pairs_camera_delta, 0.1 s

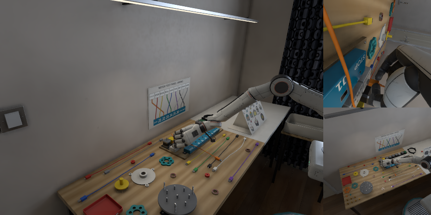R 78 228 1268, -75 30 58, -50 31 -81, 2, tips 25 49 155, 26 82 157, 9 64 89, -14 61 80, -31 59 72. Base. Camera 717, 1 -94 -35

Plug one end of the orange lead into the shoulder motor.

position x=-2 y=-10 z=-1 rotation rx=-0.4 ry=+3.2 rz=+1.5 grip=+4 thumb thumb_x=+0 thumb_y=-3 thumb_z=+0 index index_x=+0 index_y=+2 index_z=+0 middle middle_x=+0 middle_y=+0 middle_z=+0 ring ring_x=+0 ring_y=+0 ring_z=+0 little little_x=+1 little_y=+0 little_z=+0 | base forward=+0 left=+0 turn_left=+0.0
